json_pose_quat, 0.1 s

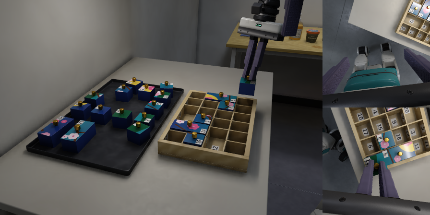R 189 -443 138, 19 12 -97, 55 -84 0, 13. L 301 -53 362, 0 0 -100, 0 -100 0, 128. Base. Camera 614 337 484, -16 -86 -48, -98 18 -1
{"right": {"position": [0.189, -0.443, 0.138], "rotation": [0.032, -0.952, -0.284, -0.108], "gripper": 0.013}, "left": {"position": [0.301, -0.053, 0.362], "rotation": [0.001, 1.000, 0.001, 0.000], "gripper": 0.128}, "base": [0.000, 0.000, 0.000]}

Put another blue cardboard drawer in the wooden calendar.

{"right": {"position": [0.189, -0.444, 0.121], "rotation": [0.031, -0.952, -0.284, -0.108], "gripper": 0.000}}
